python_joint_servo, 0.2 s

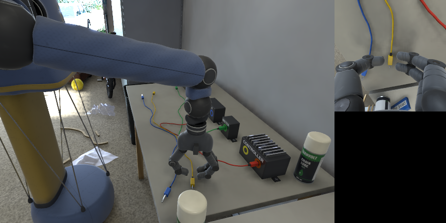R joints 97 67 -112 92 -74 1 122, 714 -618 30, 0 -1 -100, 99 -14 0, 27, tips 0 -25 158, 15 24 160, -15 24 160. Torso joints 731. Base. Camera 583 -1173 571, 7 88 -47, 100 -7 1
arm.servo_j([1.687, 1.172, -1.959, 1.603, -1.290, 0.021, 2.138])
arm.gripper.move(0.027)
arm.move_thumb(0.000, -0.025, 0.158)
arm.move_index(0.015, 0.024, 0.160)
arm.move_middle(-0.015, 0.024, 0.160)
torso.move(0.731)
base.move(0.000, 0.000, 0.000)

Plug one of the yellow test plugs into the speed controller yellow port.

arm.servo_j([1.685, 1.174, -1.959, 1.604, -1.288, 0.021, 2.139])
